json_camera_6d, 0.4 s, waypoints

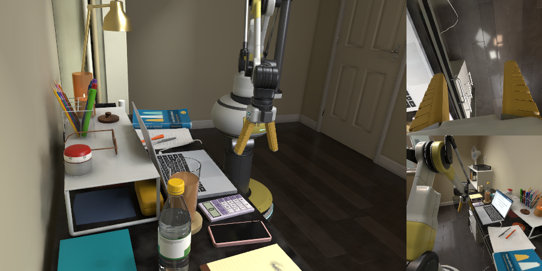R 181 58 1091, -6 93 37, 94 -8 33, 111. Camera 590, 5 -93 -37
{"arm": {"position": [0.181, 0.058, 1.091], "rotation": [-0.333, -0.371, 0.867, 0.941, -0.075, 0.329], "gripper": 0.111}}

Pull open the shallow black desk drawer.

{"arm": {"position": [0.215, 0.190, 1.009], "rotation": [-0.334, -0.364, 0.870, 0.941, -0.077, 0.329], "gripper": 0.111}}
